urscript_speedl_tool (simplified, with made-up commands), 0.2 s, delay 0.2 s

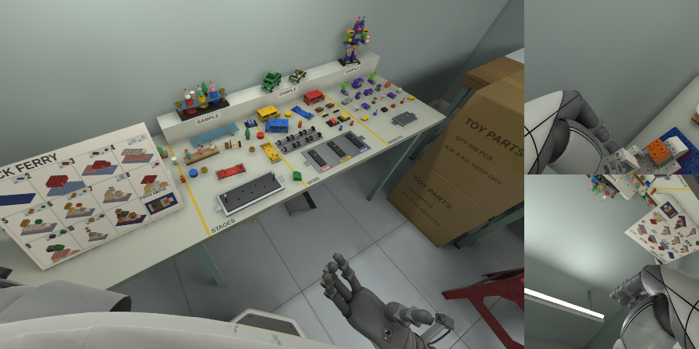R 167 365 73, -26 -95 18, -75 31 58, 104, tips 9 -10 133, 25 112 135, 7 113 135, -11 113 131. L -804 523 422, 1 100 0, 31 -1 -95, 3, tips 16 -36 134, 18 -61 135, 7 -49 68, -11 -47 60. Base. Camera 699, 0 80 61, 100 0 0

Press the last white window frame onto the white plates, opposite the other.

right: speedl(in_tool([0.000, 0.000, 0.000, 0.00, 0.00, 0.00]), a=5)
right: rq_move(0)
right: set_thumb([0.000, 0.000, 0.000])
right: set_index([0.000, 0.000, 0.000])
right: set_middle([0.000, 0.000, 0.000])
right: set_ring([0.000, 0.000, 0.000])
left: speedl(in_tool([-0.002, 0.001, 0.065, -0.02, -0.01, -0.01]), a=5)
left: rq_move(255)
left: set_thumb([0.000, 0.000, 0.000])
left: set_index([0.000, 0.000, 0.000])
left: set_middle([0.000, 0.000, 0.000])
left: set_ring([0.000, 0.000, 0.000])
set_base([0.000, 0.000, 0.00])
